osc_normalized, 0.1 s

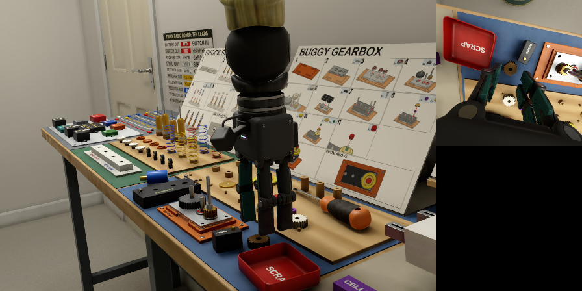R 699 -211 42, 1 0 -100, 43 90 1, 41. Camera 213 -557 291, 73 64 -24, 65 -76 -6

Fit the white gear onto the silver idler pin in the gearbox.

[0.014, -0.008, 0.039, 0.007, 0.002, -0.236, 0.26]
